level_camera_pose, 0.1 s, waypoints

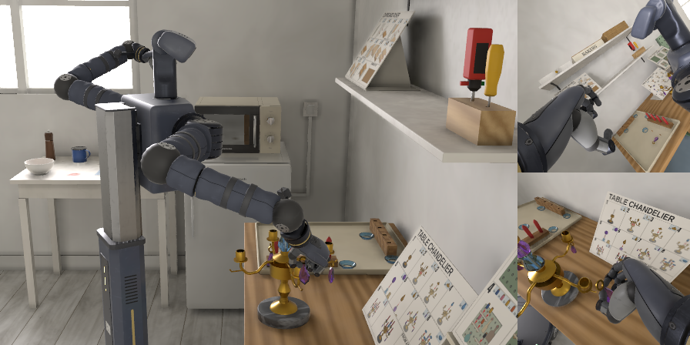R 117 608 1330, -25 88 41, 96 16 24, 1, tips 17 34 107, 19 56 108, 6 44 66, -10 42 60, -22 41 54. L -334 222 2211, 56 77 -31, -66 64 39, 33, tips 15 -14 110, 15 -80 110, 7 -44 74, -9 -40 66, -21 -39 60. Base. Camera 829, 0 26 97, 100 -1 0
R529652583475588541596516524001t500500500i500500500m500500500r500500500l500500500 L416555803556577469434564539033t500500500i500500500m500500500r500500500l500500500 B500500500

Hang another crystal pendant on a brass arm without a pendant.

R529662582475588540596516524000t501503498i501499498m500500501r501500500l501500500 L416556803556577469434564539033r500500499
